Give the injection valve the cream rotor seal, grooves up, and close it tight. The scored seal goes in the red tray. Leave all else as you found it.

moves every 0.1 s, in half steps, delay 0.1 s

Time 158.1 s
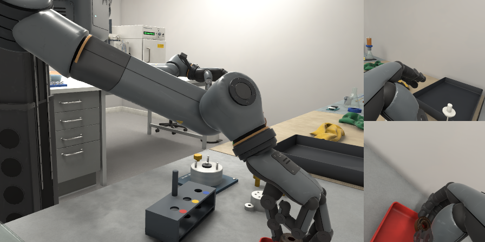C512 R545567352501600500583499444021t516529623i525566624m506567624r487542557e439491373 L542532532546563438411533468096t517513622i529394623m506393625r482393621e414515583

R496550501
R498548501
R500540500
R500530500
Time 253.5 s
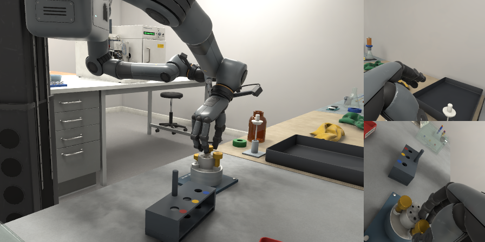C512 R523563453500600501434501425027t517525624i526569625m506569625r487540567e494476408 L542532532546563438411533468096t517513622i529394623m506393625r482393621e413515583

hold
R502500499500500500500
hold
Rt500501500i500498500m500499500
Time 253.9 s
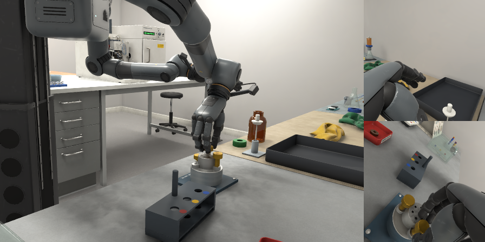C512 R523563453500600501440501420027t517525624i526569625m506569625r487540567e495475408 L542532532546563438411533468096t517513622i529394623m506393625r482393621e413515583

Rt500505500i499494500m500495500
R500500500500502500500
Rt500501500i500498500m500499500
R500500500500504500500t501513496i499493498m500494498r500500498
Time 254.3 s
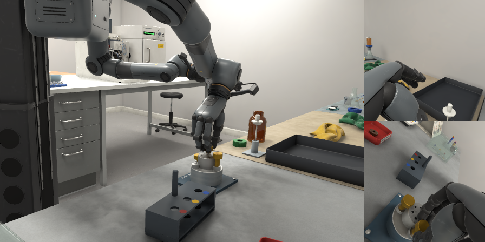C512 R523563453500600501440501420020t517528624i525564625m506565625r487540567e495475408 L542532532546563438411533468096t517513622i529394623m506393625r482393621e414515583

R500500500500530500500t502522492i499489496m500490495r500500497e500500500
R499500498500568500500t502524491i499488495m500489495
R499500498500596500500t503524491i499488495m500489495r500500497
R499498498500606500500t503525490i499487495m500488495r500500497
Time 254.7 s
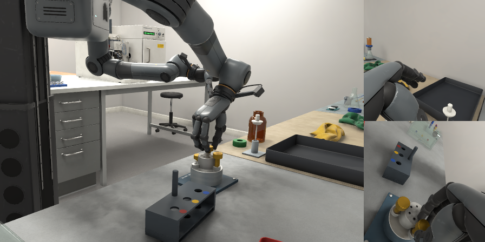C512 R523563453501600501416501446016t517531623i525563624m506564624r487540564e494476408 L542532532546563438411533468096t517513622i529394623m506393625r482393621e413515583

R496498498502608499500t504528488i499485495m500486494e476504457
R497498500502610499500r500500497
R497498500500610500500t503527489i499486495m500487494
R496498501502608499500t503524491i499487496m500488495r500500497e451498431
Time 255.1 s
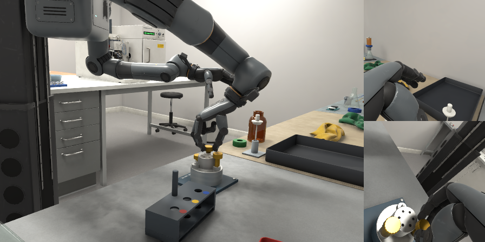C512 R523563453501600500403501526015t517532623i525563624m506564624r487540561e489478399 L542532532546563438411533468096t517513622i529394623m506393625r482393621e414515583

R496500501502608499500t502521492i499488496m500489496r500501497
R498500501503610500500t502519494i499490497m500491497e440486430
R498500501503610500500t502516494i499491497m500493497
R498500501500610500500t502514495i499492497r500501499
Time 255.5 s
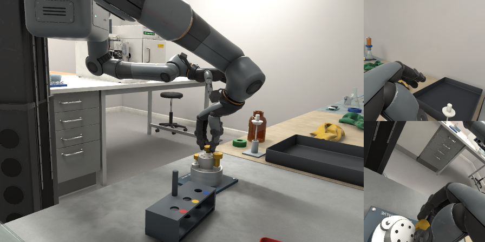C512 R523563452501600500454500589016t517531623i525563624m506565624r487541557e477477384 L542532532546563438411533468096t517513622i529394623m506393625r482393621e414515583

R501500502500600500500t502513496i499493498m500494497
R501500502502586499500t502516495i499491497m500492497r500502499
R501500502500576497500t503526490i499487495m500488495r500501500e447512475
R501500502502572499500t503529488i499484494m500486494
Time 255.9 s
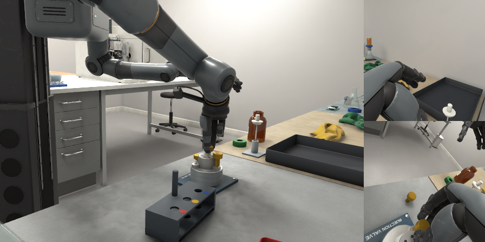C512 R522563453501600500523500597016t517531623i525563624m506565624r486543556e465472374 L542532532546563438411533468096t517513622i529394623m506393625r482393621e414515583

R500500503502572499500t503526490i499486496m500488495
R501500504500574500500t503528488i499486495m500487494
R501500504500584500500t504529488i499485495m500486494e413600525
R503500503500598497500t504527489i499487495m500488495
